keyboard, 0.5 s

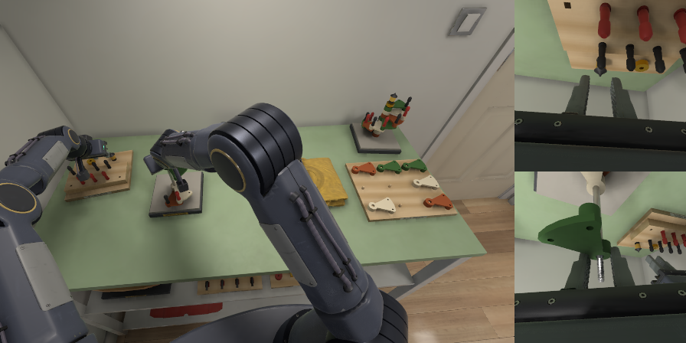R -279 558 517, -39 76 52, -80 0 -61, 25. L -543 623 609, -13 81 57, -98 0 -22, 26. Base. Head -15 49. Camera 728, 0 76 65, 100 0 0

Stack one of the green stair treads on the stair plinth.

R> f13 q7 x9
